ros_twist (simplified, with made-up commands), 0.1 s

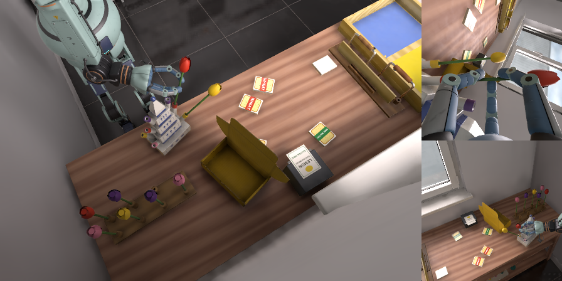R 502 182 229, 58 76 -30, 33 12 94, 19, tips 0 -23 146, 20 10 147, -6 3 143. Base. Camera 984 46 1007, -32 16 -93, 52 86 -3

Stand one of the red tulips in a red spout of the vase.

twist: {linear: {x: 0.000, y: 0.000, z: 0.000}, angular: {x: 0.00, y: 0.00, z: 0.00}}
gripper: {position: 0.004}
thumb: {thumb_x: 0.000, thumb_y: 0.000, thumb_z: 0.000}
index: {index_x: 0.000, index_y: 0.000, index_z: 0.000}
middle: {middle_x: 0.000, middle_y: 0.000, middle_z: 0.000}
cmd_vel: {linear: {x: 0.000, y: 0.000}, angular: {z: 0.00}}
